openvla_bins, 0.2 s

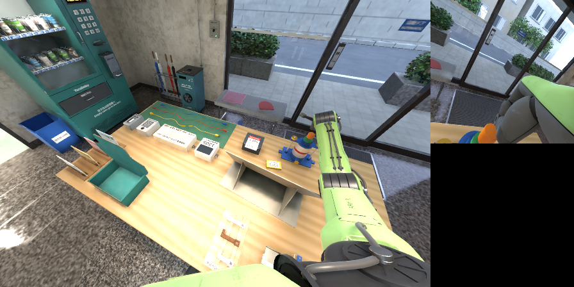R 534 -74 768, 16 48 87, 75 -63 21, 0, tips 29 51 84, 16 53 126, 6 44 80, -10 40 74. Base. Head -8 48. Camera 771, 0 -67 -74

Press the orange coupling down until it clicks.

128 128 128 128 128 128 0 128 128 127 128 127 128 128 128 125 128 128 127 128 128 128 128 128
